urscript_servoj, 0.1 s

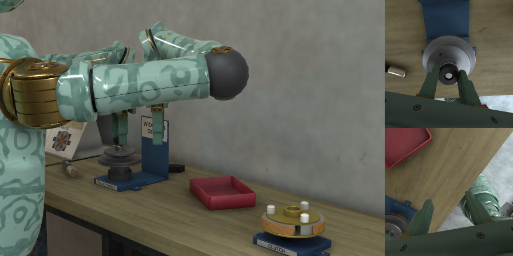R joints 107 42 -85 119 -120 119 -97, 414 -157 181, 0 0 -100, -71 -70 0, 56. L joints 92 24 -78 96 128 -124 -82, 494 83 125, 0 0 -100, -28 -96 0, 32. Torso joints 296. Base. Camera -503 -1181 472, 69 69 -19, 71 -71 1
servoj([1.8668, 0.7369, -1.4779, 2.0774, -2.0949, 2.0762, -1.7014]) # right
rq_move(126) # right
servoj([1.6112, 0.4181, -1.3578, 1.6728, 2.2332, -2.1682, -1.4377]) # left
rq_move(181) # left
set_torso([0.296])
set_base([0.000, 0.000, 0.0000])

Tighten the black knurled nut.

servoj([1.8663, 0.7354, -1.4787, 2.0760, -2.0954, 2.0760, -1.7013]) # right
servoj([1.5443, 0.3989, -1.2678, 1.6645, 2.2458, -2.2890, -1.8963]) # left
rq_move(255) # left
set_base([0.000, 0.000, -0.0002])
